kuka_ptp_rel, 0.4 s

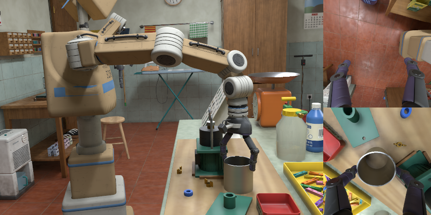R joints 97 34 -128 49 -65 26 -11, 481 -452 100, 0 0 -100, -51 86 0, 84, tips 0 -52 146, 0 48 147. L joints -40 138 -81 78 49 42 -134, 166 714 232, 0 0 -100, 0 -100 0, 126, tips 0 75 146, 0 -74 147. Torso joints 538. Base. Camera 117 -1365 470, 14 97 -19, 99 -15 -5

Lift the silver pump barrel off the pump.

R: PTP_REL {A1 0.46, A2 0.11, A3 -0.03, A4 0.30, A5 -0.33, A6 0.03, A7 -0.01}
R: GRIP(89.6)
R: SET_thumb({thumb_x 0.0, thumb_y -19.0, thumb_z 0.1})
R: SET_index({index_x 0.0, index_y 26.2, index_z 2.2})
